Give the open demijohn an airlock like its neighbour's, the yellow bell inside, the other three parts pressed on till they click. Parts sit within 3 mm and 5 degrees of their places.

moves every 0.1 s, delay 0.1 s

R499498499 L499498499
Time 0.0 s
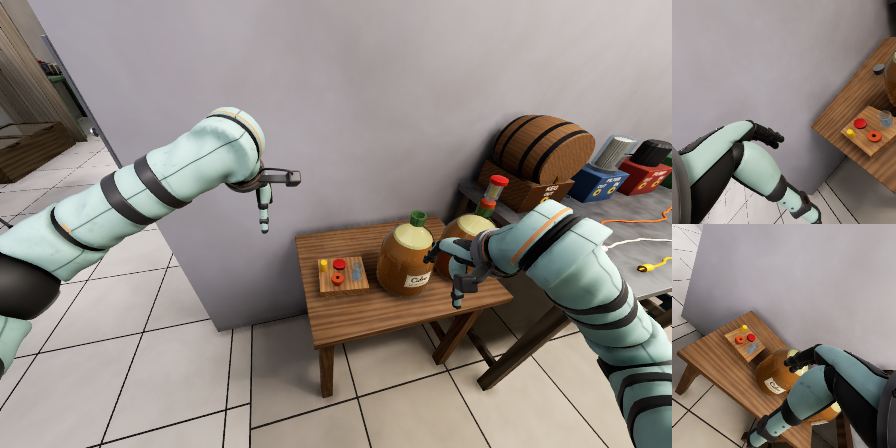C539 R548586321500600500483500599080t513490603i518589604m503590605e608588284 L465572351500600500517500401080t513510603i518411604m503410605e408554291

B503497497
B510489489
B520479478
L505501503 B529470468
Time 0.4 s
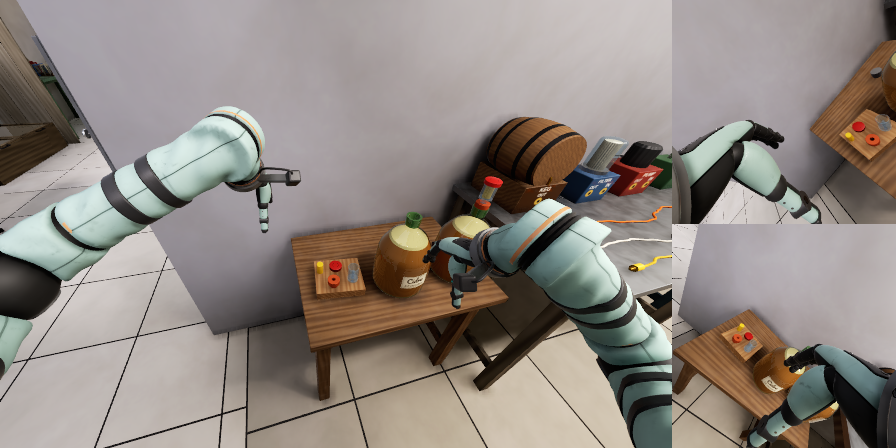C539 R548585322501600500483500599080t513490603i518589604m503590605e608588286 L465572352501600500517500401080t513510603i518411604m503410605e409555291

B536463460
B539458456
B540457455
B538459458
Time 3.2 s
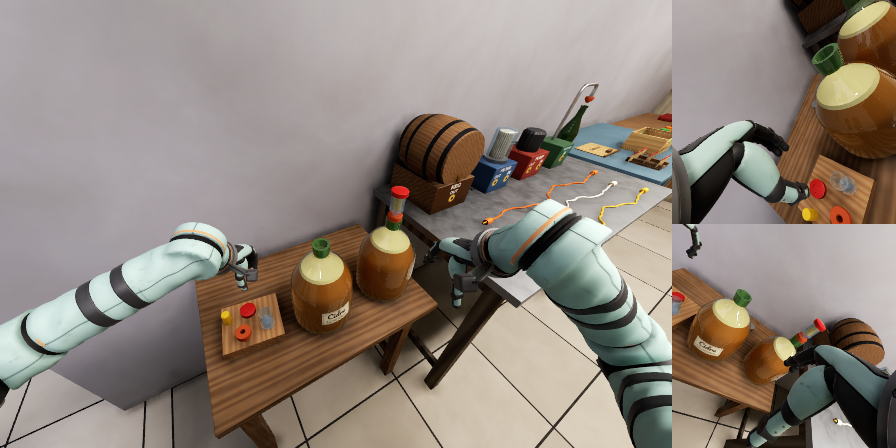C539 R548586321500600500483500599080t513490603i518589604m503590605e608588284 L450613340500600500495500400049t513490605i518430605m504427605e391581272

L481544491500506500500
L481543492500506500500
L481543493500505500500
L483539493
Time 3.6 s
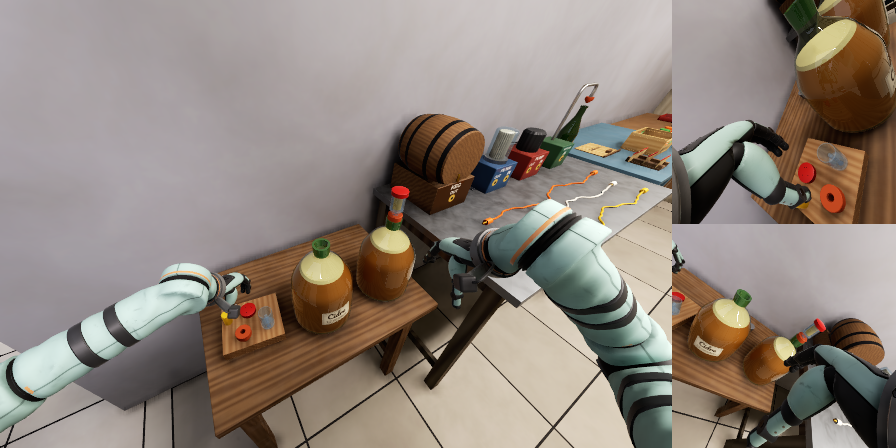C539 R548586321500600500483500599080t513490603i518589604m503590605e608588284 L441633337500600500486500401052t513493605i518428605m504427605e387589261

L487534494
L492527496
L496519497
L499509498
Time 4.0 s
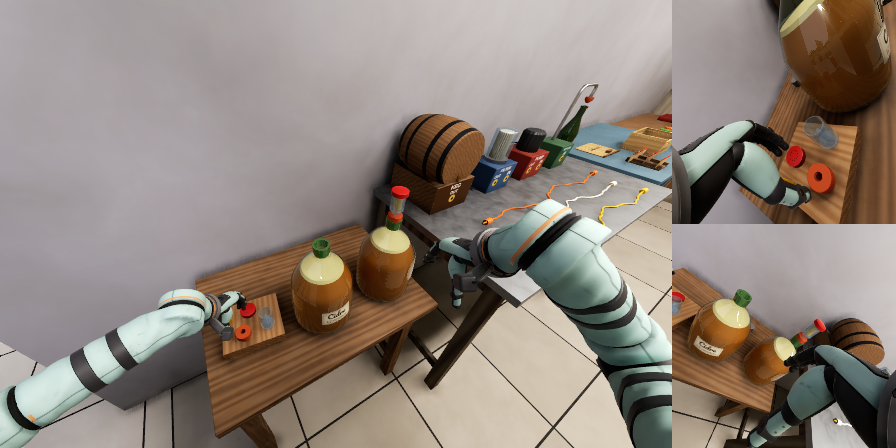C539 R548586321500600500483500599080t513490603i518589604m503590605e608588284 L436647335500600500484500401052t513493605i518428605m504427605e386595255

L500502499
hold
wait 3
L500497499
hold
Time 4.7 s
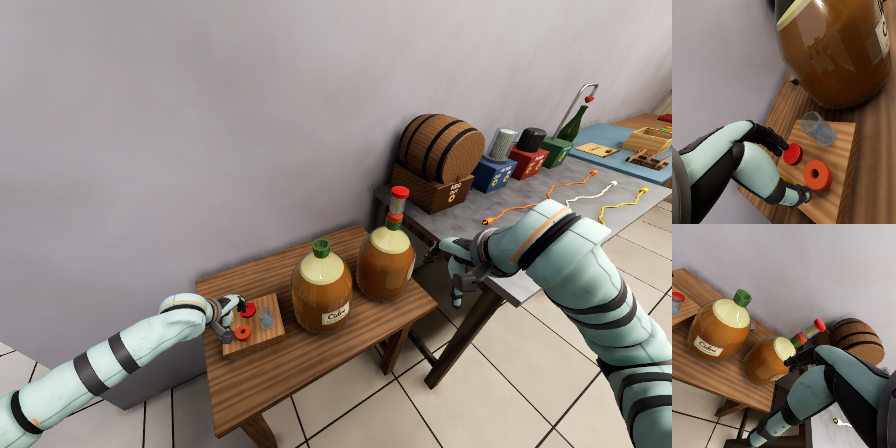C539 R548586321500600500483500599080t513490603i518589604m503590605e608588284 L436649335500600500485500401052t513493605i518428605m504427605e387596254

L500497499
hold
hold
hold
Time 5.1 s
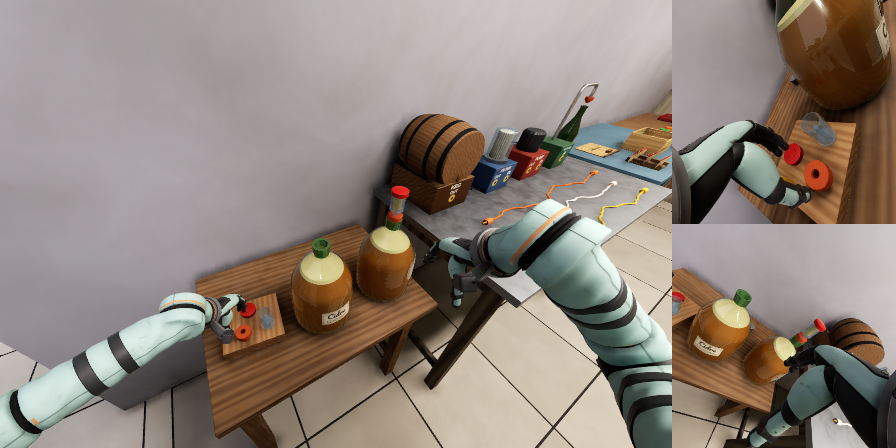C539 R548586321500600500483500599080t513490603i518589604m503590605e608588284 L436649335500600500485500401052t513493605i518428605m504427605e387596254

L502508500t500498500i500502500m500501500
L503518500t500492500i500506500m500503500
L503522500t500497500i500502500m500501500
L502522500t500501500i500499500
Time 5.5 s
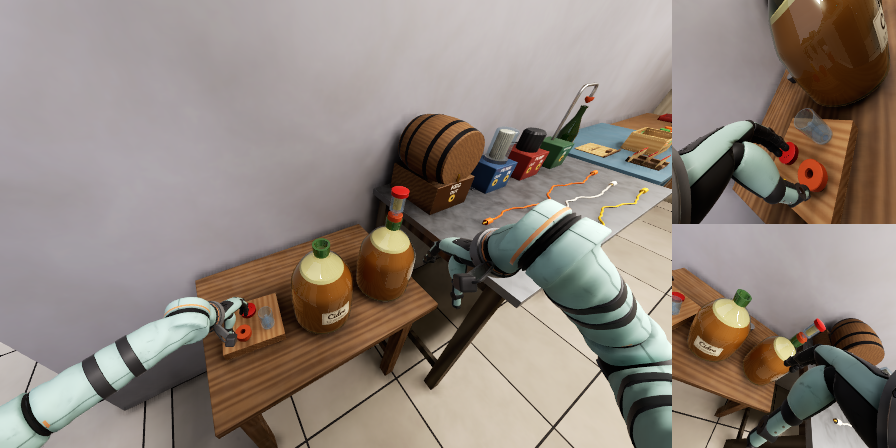C539 R548586321500600500483500599080t513490603i518589604m503590605e608588284 L437654336500600500485500401047t513489605i518431605m504429605e388598254

L501519500
L500516499
L500512499
L500509499
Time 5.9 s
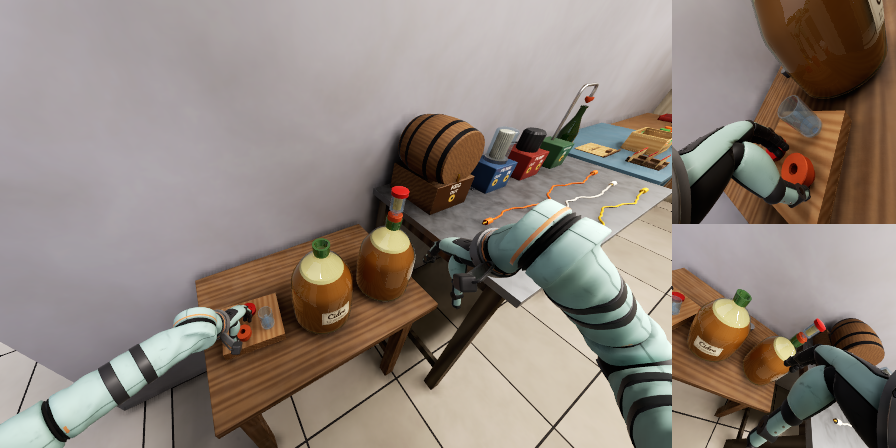C539 R548586321500600500483500599080t513490603i518589604m503590605e608588284 L437663336500600500485500401050t513492605i518429605m504429605e391602254

L500504499
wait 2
Lt500496500i500505500m500505500
hold
Li500505500m500505500
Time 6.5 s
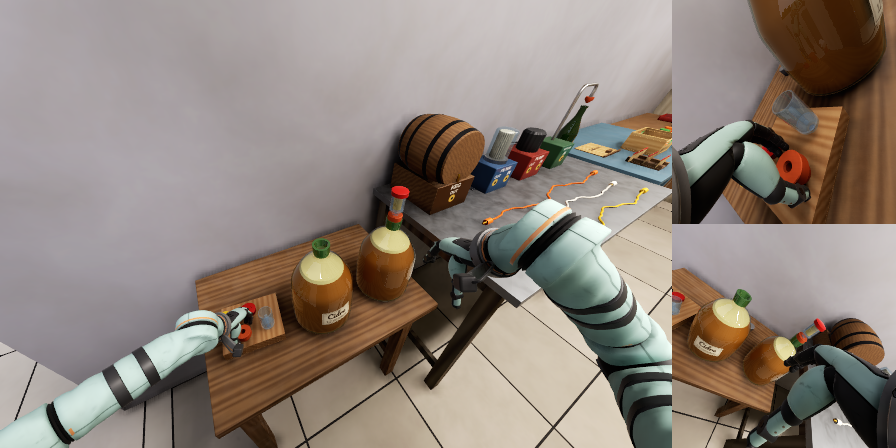C539 R548586321500600500483500599080t513490603i518589604m503590605e608588284 L437665336500600500485500401049t513491605i518430605m504429605e392603253

Lt500496500i500505500m500505500
Lt500496500i500505500m500505500
Li500505500m500505500
Lt500501500i500501500m500505500
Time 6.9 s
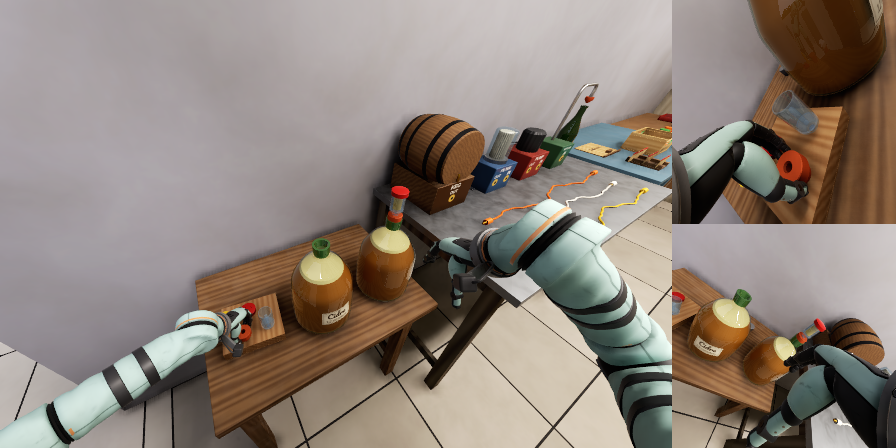C539 R548586321500600500483500599080t513490603i518589604m503590605e608588284 L437665336500600500485500401038t513487605i518436605m504436605e392603253

Lt500496499i500502499m500501499
Lt501489498i500506499m500502499
Lt501482497i500510498m500503499
L500494499t501483497m500505499
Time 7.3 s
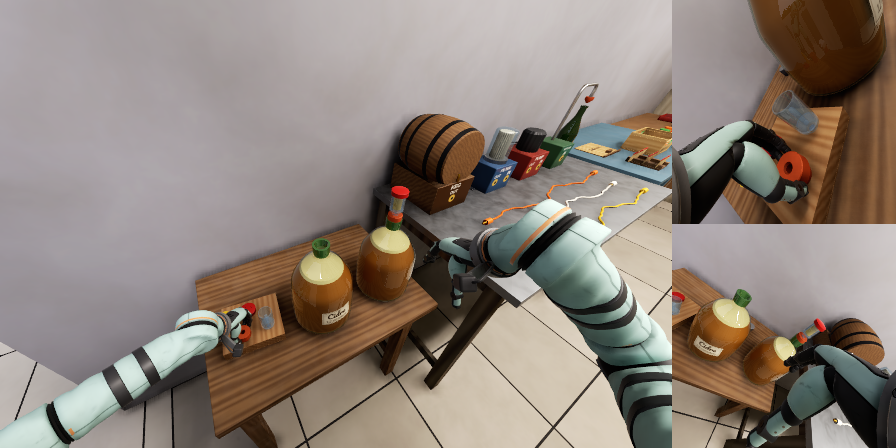C539 R548586321500600500483500599080t513490603i518589604m503590605e608588284 L437665336500600500485500401036t513487605i518438605m504437605e392603253

L500485499t501483497i499512498m500507499
L501473500
L503462501500501500500
L506456502m500506498
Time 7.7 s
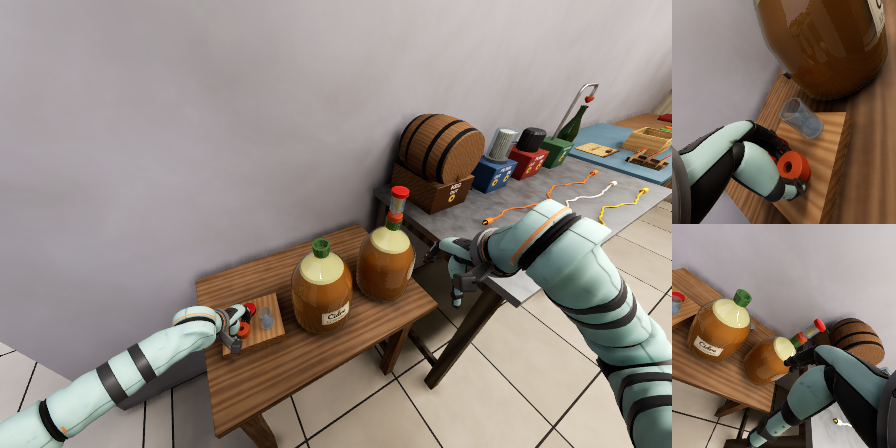C539 R548586321500600500483500599080t513490603i518589604m503590605e608588284 L437659336500600500485500401033t513485604i518439605m503438605e391601254

L510452504500502500500
L514452506500502500500
L517453508500503500500
L521454510500503500500
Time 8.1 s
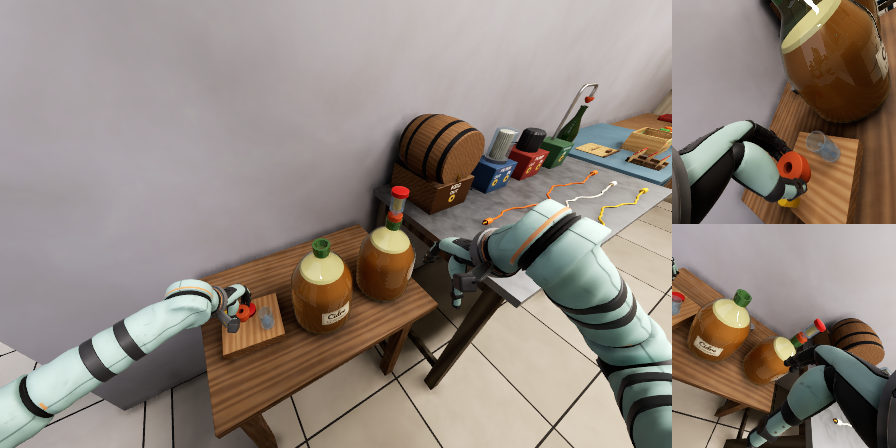C539 R548586321500600500483500599080t513490603i518589604m503590605e608588284 L442639338500600500482500402033t513485605i517440605m503439605e388594259

L524456511499503500500
L526457512500504500500
L528459513500504500500
L530461514500503499500
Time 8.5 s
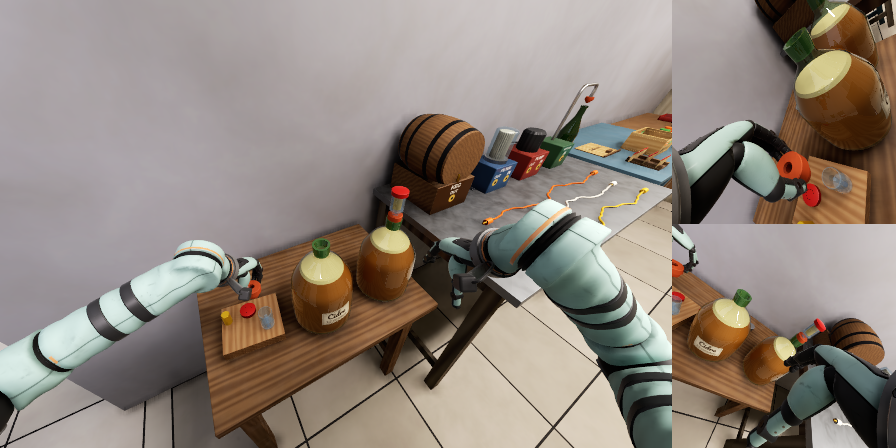C539 R548586321500600500483500599080t513490603i518589604m503590605e608588284 L452620343500600500477500403033t513485605i517440605m503439605e392586270

L531463515500503499500
L533465516500504500500
L535467517501503500500
L536470518501503500500
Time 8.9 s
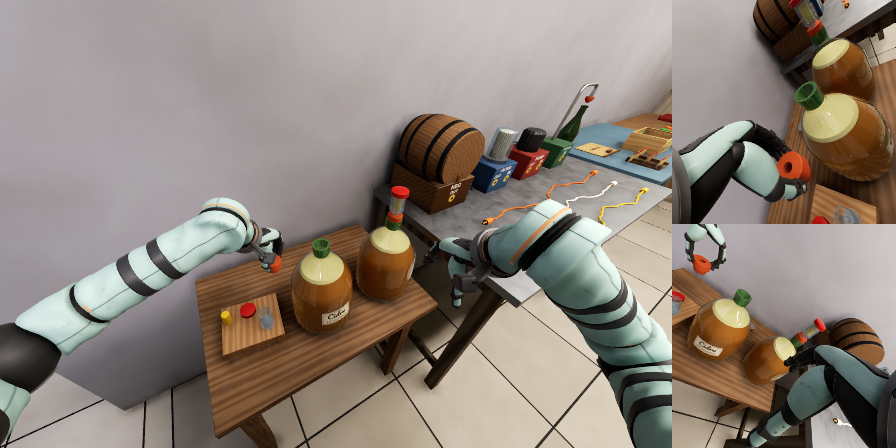C539 R548586321500600500483500599080t513490603i518589604m503590605e608588284 L466604350500600499472499404033t513485605i517440605m503439605e403577282

L538474518500503500500t500483497
L538480517
L535487516501501499500
L528496513
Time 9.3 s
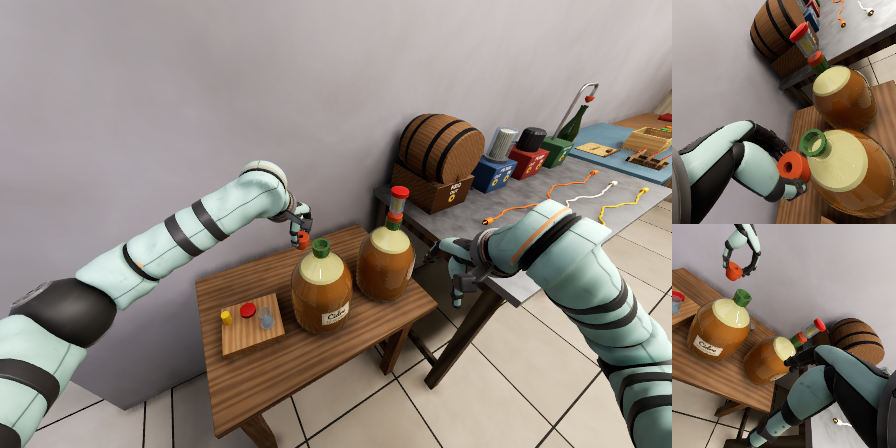C539 R548586321500600500483500599080t513490603i518589604m503590605e608588284 L482594358500600499468499405033t513485605i517440605m503439605e418569292

L518504509
L509506505
L503503501501500500500
hold
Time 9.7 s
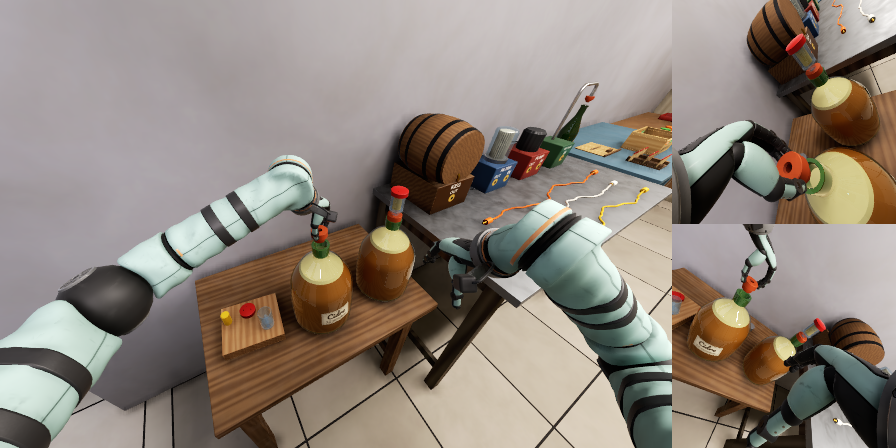C539 R548586321500600499483500599080t513490603i518589604m503590605e608588284 L491594363500600499468500405033t512485605i517440605m503439605e428567295

hold
hold
hold
L498498498
hold
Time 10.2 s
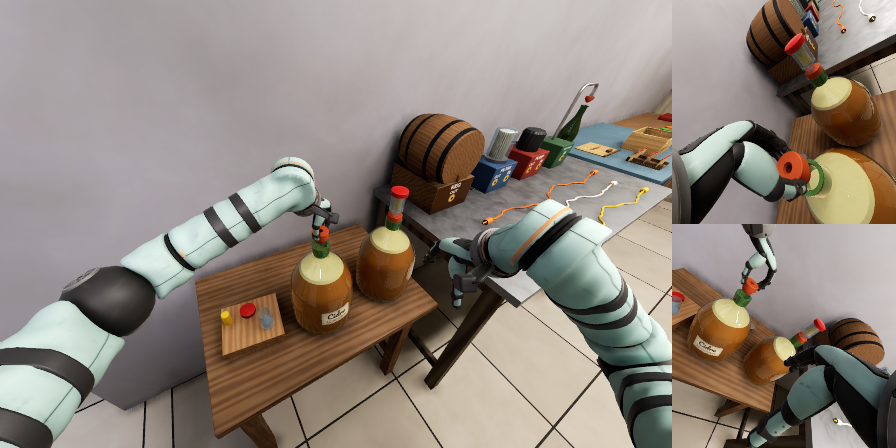C539 R548586321500600500483500599080t513490603i518589604m503590605e608588284 L492595363500600500468500405034t512485605i517439606m503438605e428568295

hold
hold
L500502499t502469490i500520494m501510497
L500505499t505453476i499531486m501517494
L500508499t507447468i499536482m501520492
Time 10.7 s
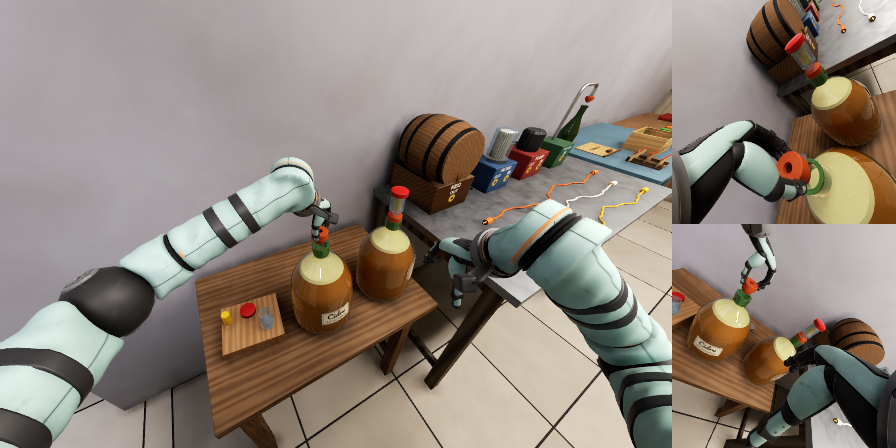C539 R548586321500600500483500599080t513490603i518589604m503590605e608588284 L492595363500600500468500405034t512485605i518439606m503438605e428568295

L499510498t508447467i498537481m501523491
L499510498
L499510498t510448467
L499511499t511448467
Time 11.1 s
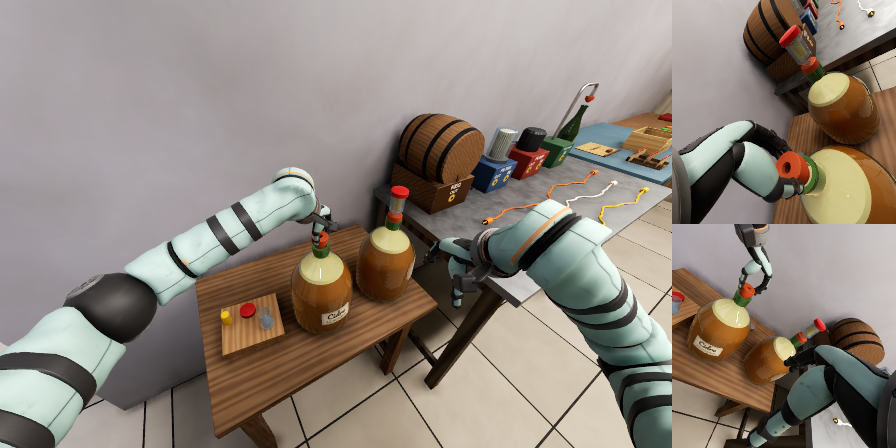C539 R548586321500600499483500599080t513490603i518589604m503590605e608588284 L492600363500600500468500405032t510483605i519440605m504437606e428571294

L499511499
L498513499
L498517500
L498516500
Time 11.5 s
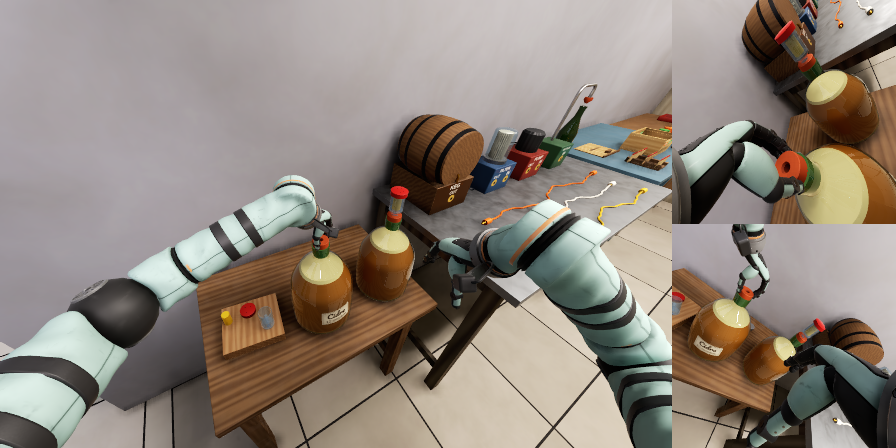C539 R548586321500600500483500599080t513490603i518589604m503590605e607589285 L492603364500600501468501405032t510484604i519440605m504437605e428573295

hold
L497514500
L497514500
L497513500t510449470i498534483m500522492
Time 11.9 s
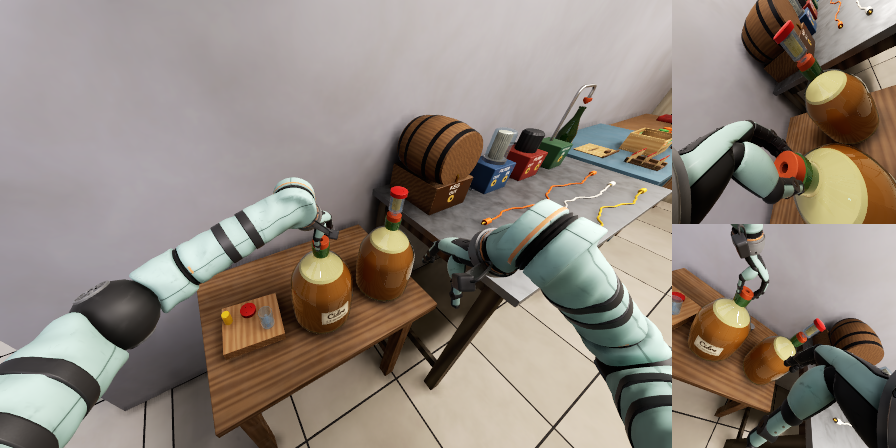C539 R548586322500600500483500599080t513490603i518589604m503590605e607589286 L492603365500600501468502405032t510484604i519441605m504438605e428573295

L497505500t508454477i498530487m499519494
L497498500t507459482i498526490m499517495
L497496500t506466488i498521493m500514496
L497495500t505473492i499517495m501511497
Lt504478495i501513497m501508498
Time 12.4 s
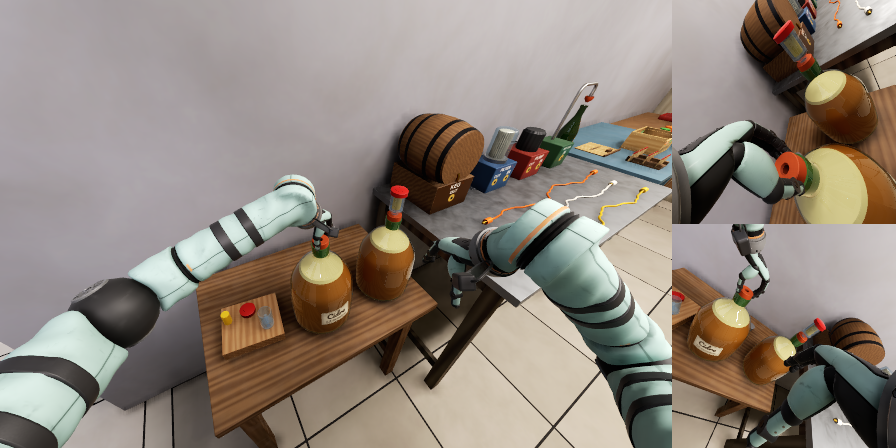C539 R548586321500600499483501599080t513490603i518589604m503590605e607588285 L492603363500600500467500406033t510485604i517441605m503438605e428572294

Lt503478495i499512497
hold
hold
Lt501483497i499510498m500506499
Lt500494499i500503499m500502499
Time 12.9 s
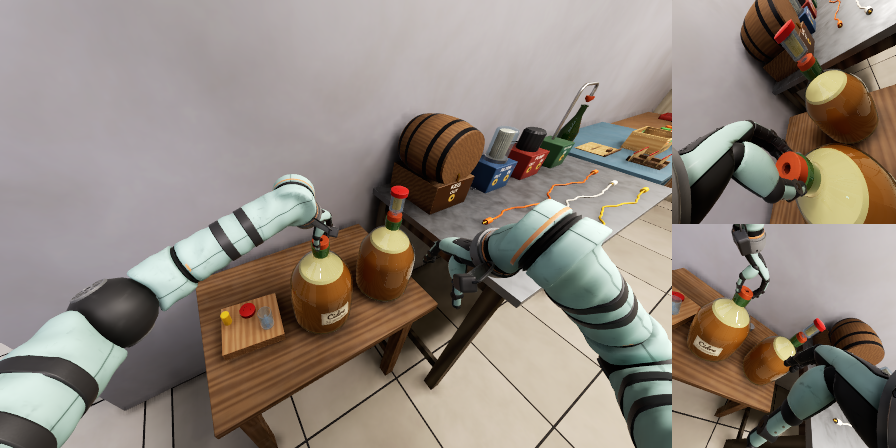C539 R548586321500600500483500599080t513490603i518589604m503590605e608588284 L492602363500600500467500405035t512486605i519440605m504438606e428572293

Lt500501500i500499500m500499500
Lt500501500i500499500m500499500
Lt500502500i500498500m500498500
Lt500502500i500498500m500498500
Lt500505500i500495500m500495500
Lt501508500i499489500m500491500
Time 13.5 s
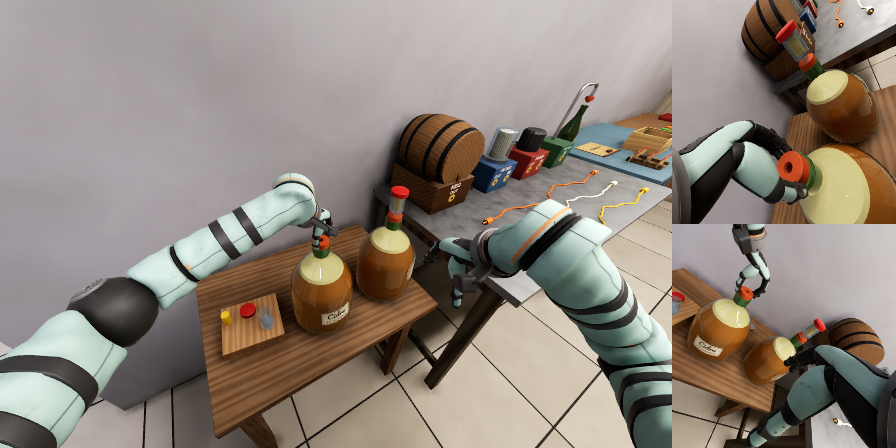C539 R548586321500600500483500599080t513490603i518589604m503590605e608588284 L492602363500600500468500405039t512489605i519437605m504436606e428572294

Lt501505500i499491500m500493500
hold
L499496498i499499500
L499487498t500499500
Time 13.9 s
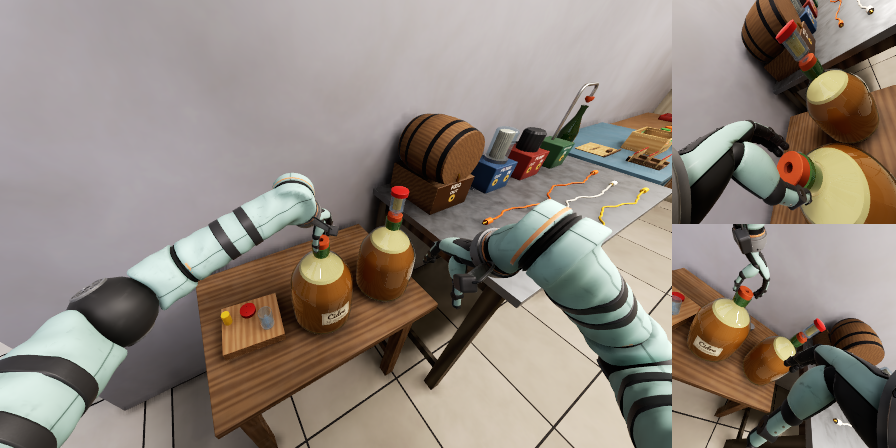C539 R548586321500600500483500599080t513490603i518589604m503590605e608588284 L492602363500600500468500405054t512494605i518428605m504428606e428572294

L497478497
L487477493
L474483487
L462496481
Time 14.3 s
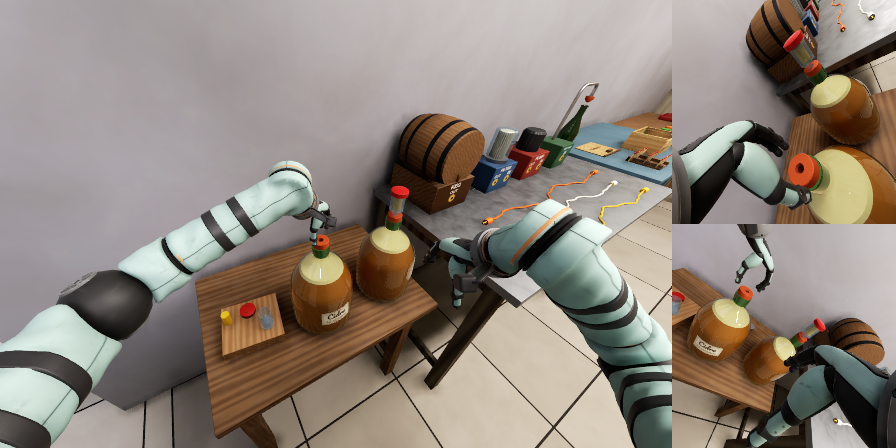C539 R548586321500600500483500599080t513490603i518589604m503590605e608588284 L489595362500600500468500405053t512494605i518428606m504428606e425569294

L455509478
L456520478
L459528479
L463536481
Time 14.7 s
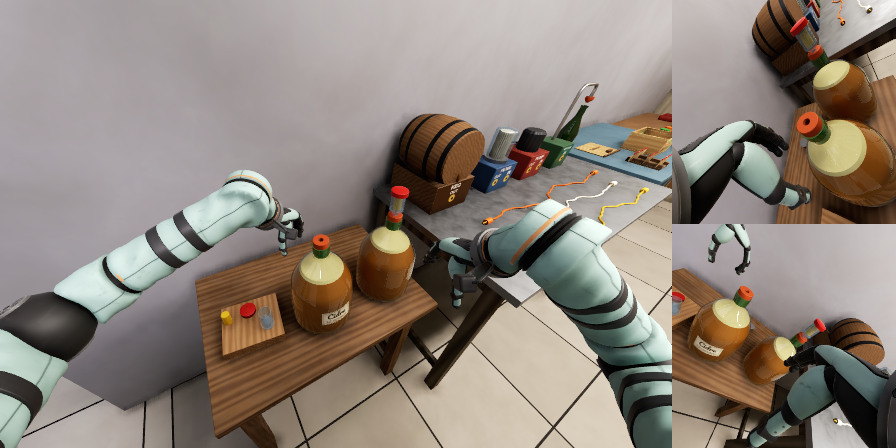C539 R548586321500600500483500599080t513490603i518589604m503590605e608588284 L472598354500600501468501405053t512494605i518428606m504428606e408574287

L468540484
L473544486
L477547488
L482549491
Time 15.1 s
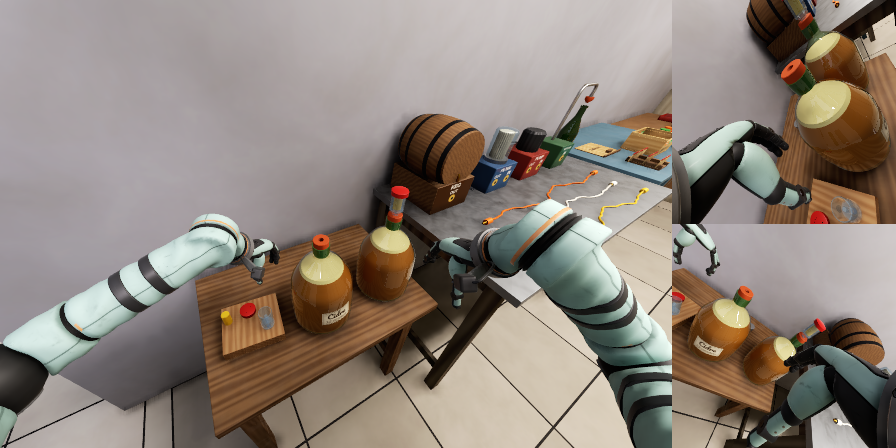C539 R548586321500600500483500599080t513490603i518589604m503590605e608588284 L458616347500600500468500405053t512494605i518428606m504428606e397584275

L487550493
L492547495
L495542497
L498533498
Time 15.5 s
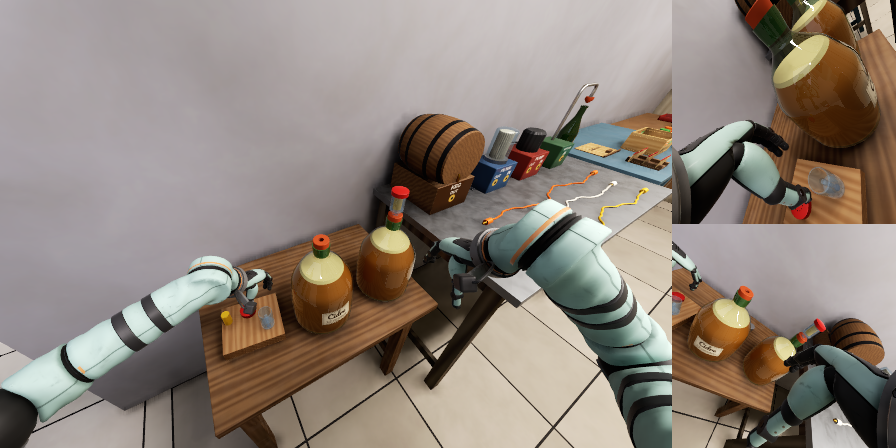C539 R548586321500600500483500599080t513490603i518589604m503590605e608588284 L452638344500600500468500405053t512494605i518428606m504428606e396594267

L500522498
L500511499
hold
hold
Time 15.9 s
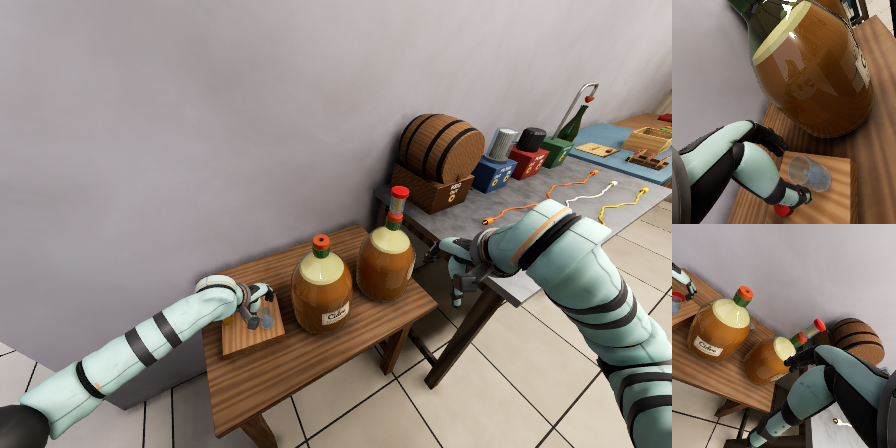C539 R548586321500600500483500599080t513490603i518589604m503590605e608588284 L452649344500600500468500405053t512494605i518428606m504428606e398599264

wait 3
L500498499
hold
hold
L501507499
L502515499t500495500i500503500m500502500
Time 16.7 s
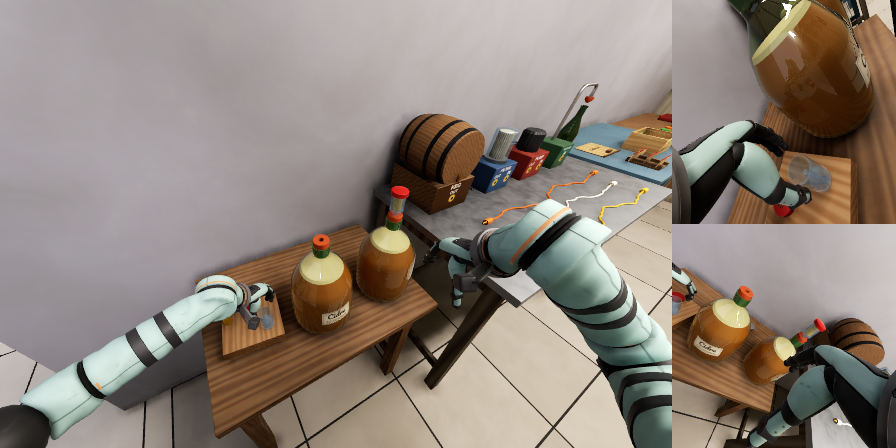C539 R548586321500600500483500599080t513490603i518589604m503590605e608588284 L452649344500600500468500405053t512494605i518428606m504428606e398599264

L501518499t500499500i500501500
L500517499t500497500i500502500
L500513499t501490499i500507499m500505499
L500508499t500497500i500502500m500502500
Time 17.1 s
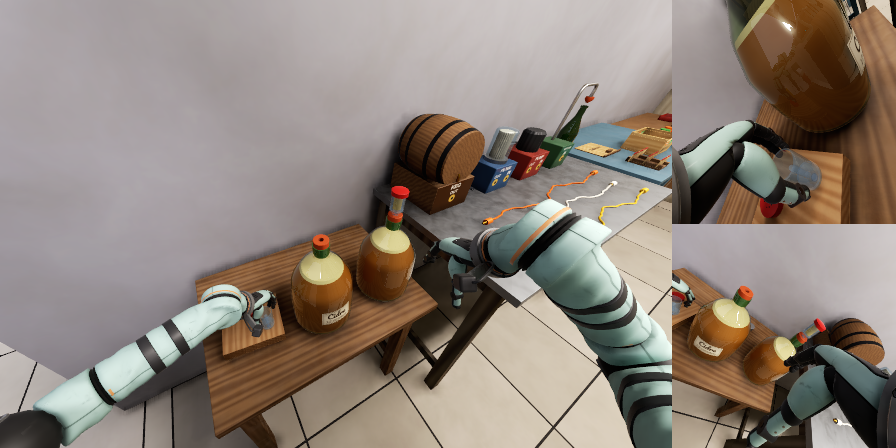C539 R548586321500600500483500599080t513490603i518589604m503590605e608588284 L452657344500600500468500405049t513491605i518430606m504429606e400602263

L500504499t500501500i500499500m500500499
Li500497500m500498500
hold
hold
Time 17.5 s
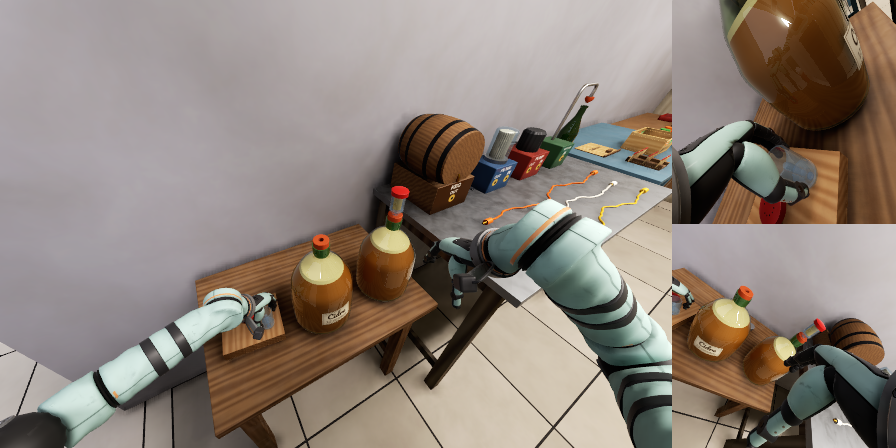C539 R548586321500600500483500599080t513490603i518589604m503590605e608588284 L452659344500600500468500405046t513490605i518431605m504430605e401603263

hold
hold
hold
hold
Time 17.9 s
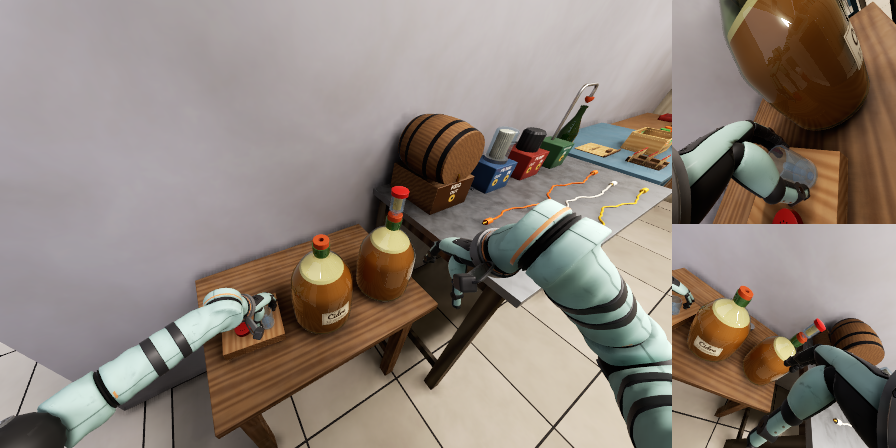C539 R548586321500600500483500599080t513490603i518589604m503590605e608588284 L452659344500600500468500405047t513490605i518431605m504430605e401603263

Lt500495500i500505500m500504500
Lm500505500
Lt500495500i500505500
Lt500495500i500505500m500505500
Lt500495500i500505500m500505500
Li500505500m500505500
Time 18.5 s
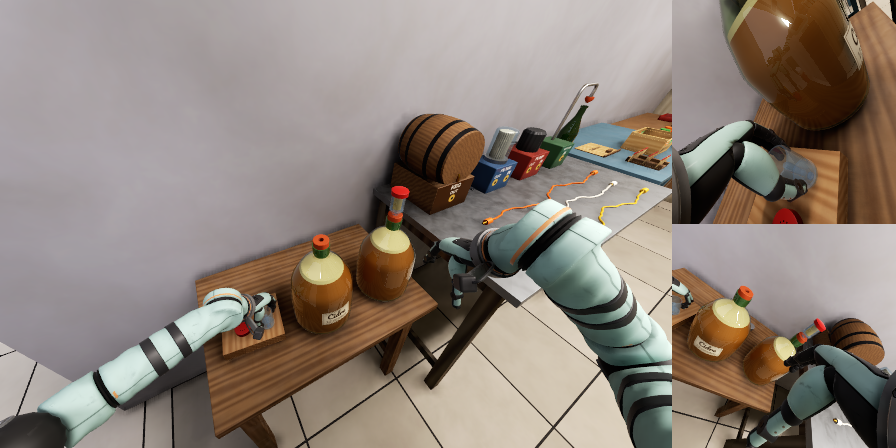C539 R548586321500600500483500599080t513490603i518589604m503590605e608588284 L452659344500600500468500405036t513485605i518437605m504436605e401603263

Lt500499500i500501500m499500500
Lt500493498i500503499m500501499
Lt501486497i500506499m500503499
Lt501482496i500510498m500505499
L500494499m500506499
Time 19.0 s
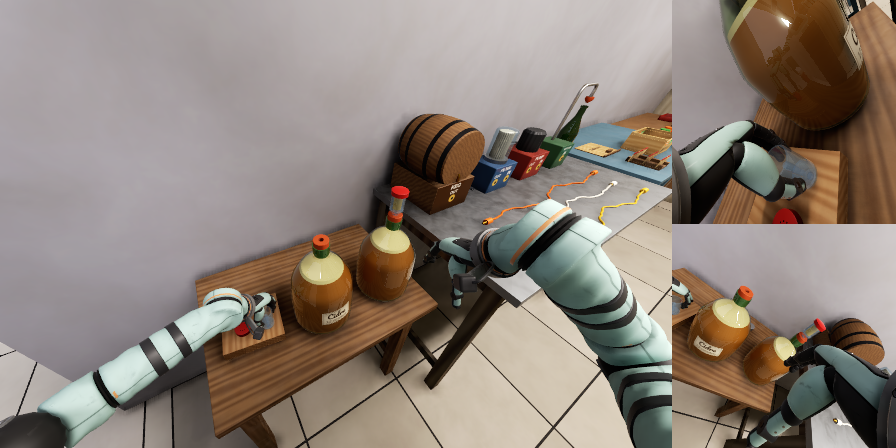C539 R548586321500600500483500599080t513490603i518589604m503590605e608588284 L452659344500600500468500405033t513483604i518438605m503437605e401603263

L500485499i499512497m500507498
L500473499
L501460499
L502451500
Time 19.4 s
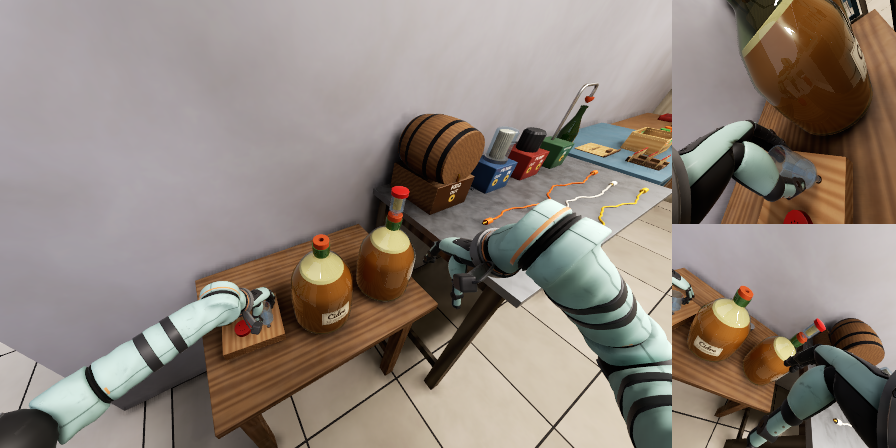C539 R548586321500600500483500599080t513490603i518589604m503590605e608588284 L452651344500600500468500405032t512483604i518438605m503438605e400601264

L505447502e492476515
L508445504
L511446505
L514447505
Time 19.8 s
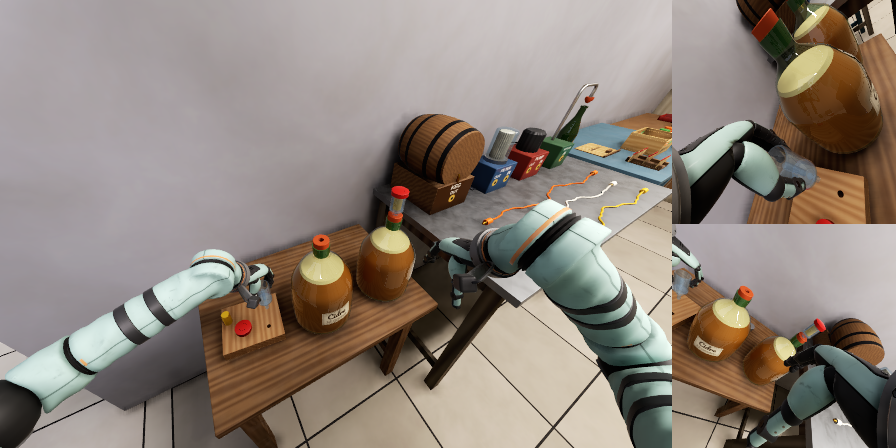C539 R548586321500600500483500599080t513490603i518589604m503590605e608588284 L455629346500600500468500405032t512483604i518439605m503438605e396592269

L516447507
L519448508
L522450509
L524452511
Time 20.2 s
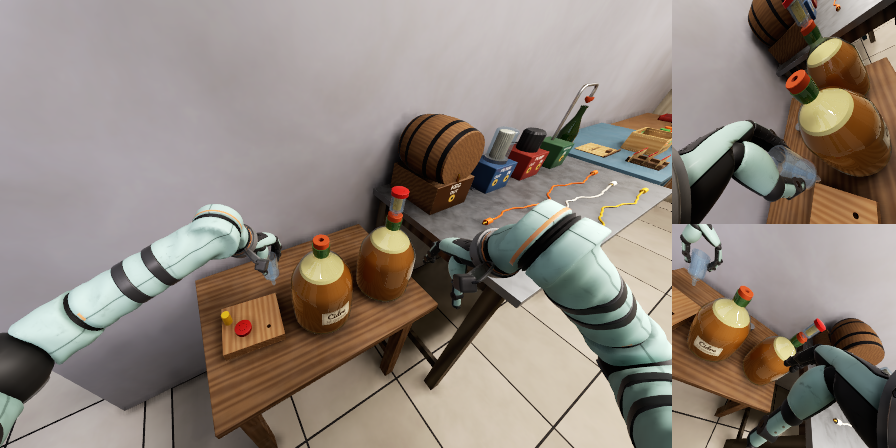C539 R548586321500600500483500599080t513490603i518589604m503590605e608588284 L463606349500600500468500405032t512483604i518439605m503438605e399581279

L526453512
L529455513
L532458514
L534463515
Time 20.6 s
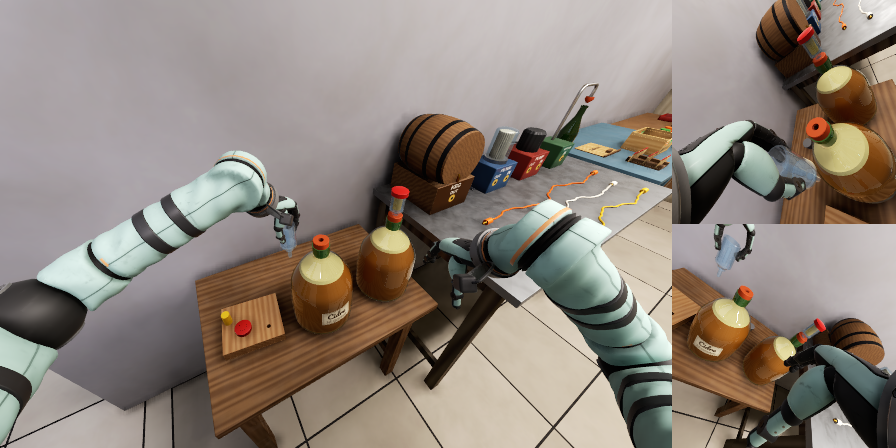C539 R548586321500600500483500599080t513490603i518589604m503590605e608588284 L475587355500600500468500405032t512483604i518439605m503438605e409567289

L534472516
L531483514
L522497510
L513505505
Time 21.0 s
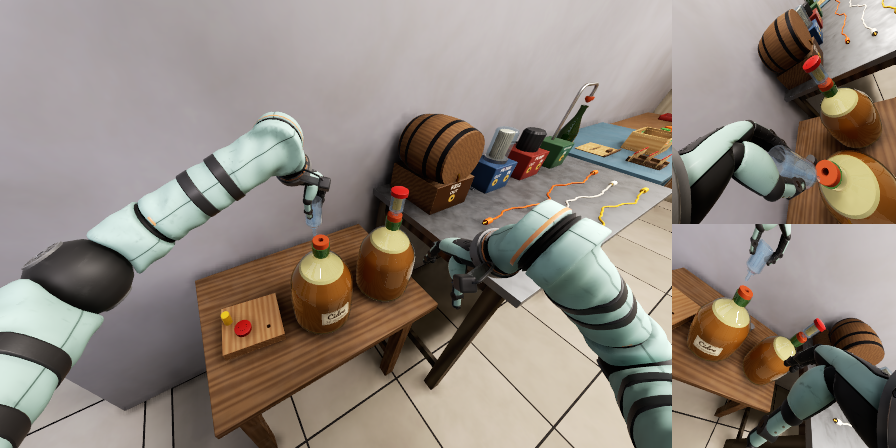C539 R548586321500600500483500599080t513490603i518589604m503590605e608588284 L489577362500600499468499405032t512483604i518439605m503438605e425557296

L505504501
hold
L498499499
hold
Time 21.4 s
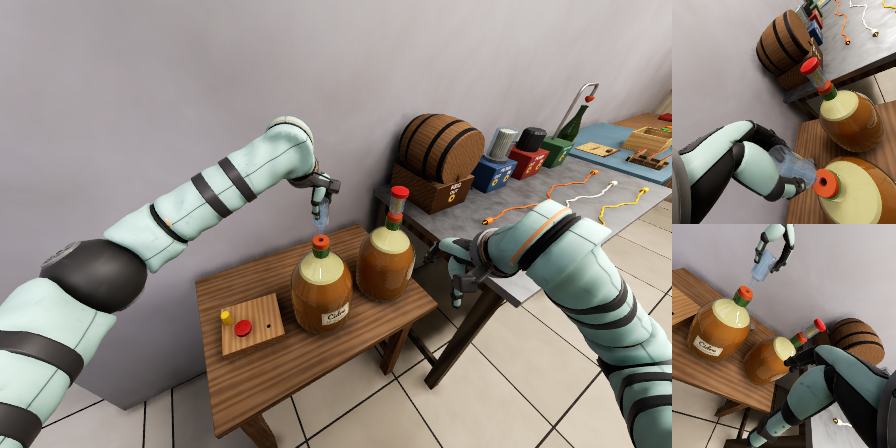C539 R548586321500600500483500599080t513490603i518589604m503590605e608588284 L492579363500600500468500405032t512483604i518439605m503438605e429558297

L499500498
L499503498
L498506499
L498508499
